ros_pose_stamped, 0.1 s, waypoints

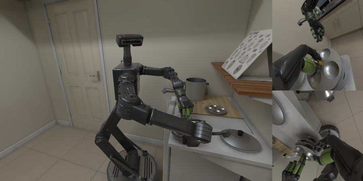R 397 -420 1001, 0 99 -11, 2 -11 -99, 16, tips 15 31 124, 23 62 125, 6 63 125, -10 40 66, -21 39 60. L 400 -280 991, 8 -17 -98, -21 96 -19, 16, tips 14 -30 124, 24 -59 125, 7 -63 125, -10 -43 56, -22 -42 51. Base. Camera 194 -1042 1450, -10 94 -34, 99 9 -4
right_pose: {position: {x: 0.3973, y: -0.4203, z: 1.0013}, orientation: {x: -0.745, y: -0.009, z: -0.008, w: 0.667}}
right_gripper: {position: 0.0161}
right_thumb: {thumb_x: 0.0153, thumb_y: 0.0313, thumb_z: 0.1243}
right_index: {index_x: 0.0232, index_y: 0.0622, index_z: 0.1253}
right_middle: {middle_x: 0.0064, middle_y: 0.0627, middle_z: 0.1251}
right_ring: {ring_x: -0.0099, ring_y: 0.0403, ring_z: 0.0662}
right_little: {little_x: -0.0214, little_y: 0.0387, little_z: 0.0597}
left_pose: {position: {x: 0.3998, y: -0.2798, z: 0.9909}, orientation: {x: -0.107, y: 0.990, z: -0.091, w: 0.029}}
left_gripper: {position: 0.0161}
left_thumb: {thumb_x: 0.0140, thumb_y: -0.0300, thumb_z: 0.1242}
left_index: {index_x: 0.0236, index_y: -0.0588, index_z: 0.1251}
left_middle: {middle_x: 0.0068, middle_y: -0.0635, middle_z: 0.1253}
left_ring: {ring_x: -0.0097, ring_y: -0.0431, ring_z: 0.0558}
left_little: {little_x: -0.0219, little_y: -0.0419, little_z: 0.0512}
base: {forward: 0.0000, left: 0.0000, turn_left: 0.000}

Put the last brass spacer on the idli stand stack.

right_pose: {position: {x: 0.3801, y: -0.4197, z: 1.0144}, orientation: {x: -0.772, y: 0.039, z: -0.038, w: 0.634}}
right_thumb: {thumb_x: 0.0154, thumb_y: 0.0317, thumb_z: 0.1245}
right_index: {index_x: 0.0232, index_y: 0.0623, index_z: 0.1253}
right_middle: {middle_x: 0.0064, middle_y: 0.0618, middle_z: 0.1242}
right_ring: {ring_x: -0.0099, ring_y: 0.0404, ring_z: 0.0663}
right_little: {little_x: -0.0212, little_y: 0.0387, little_z: 0.0597}
left_pose: {position: {x: 0.3997, y: -0.2796, z: 0.9918}, orientation: {x: -0.107, y: 0.990, z: -0.091, w: 0.030}}
left_gripper: {position: 0.0208}
left_thumb: {thumb_x: 0.0144, thumb_y: -0.0269, thumb_z: 0.1241}
left_index: {index_x: 0.0235, index_y: -0.0629, index_z: 0.1249}
left_middle: {middle_x: 0.0066, middle_y: -0.0673, middle_z: 0.1252}
left_ring: {ring_x: -0.0099, ring_y: -0.0427, ring_z: 0.0557}
left_little: {little_x: -0.0211, little_y: -0.0411, little_z: 0.0519}
base: {forward: 0.0001, left: 0.0001, turn_left: 0.000}
